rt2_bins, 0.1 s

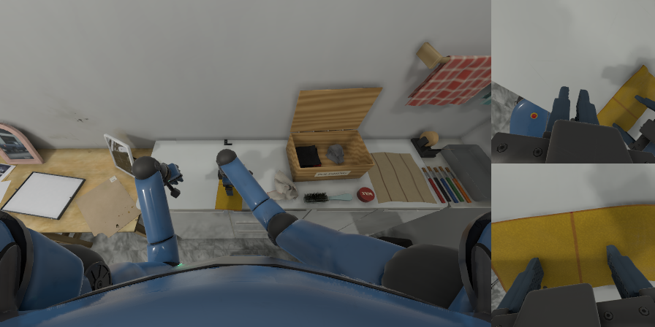R 489 72 25, 2 0 -100, 100 0 2, 88. L 455 284 134, 31 -7 -95, 45 -87 21, 13. Base. Head 0 58. Camera 100 0 832, 53 0 -85, 0 -100 0

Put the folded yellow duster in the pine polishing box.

0 127 128 129 128 128 128 16 128 128 128 128 128 128 219 128 128 128 128 128
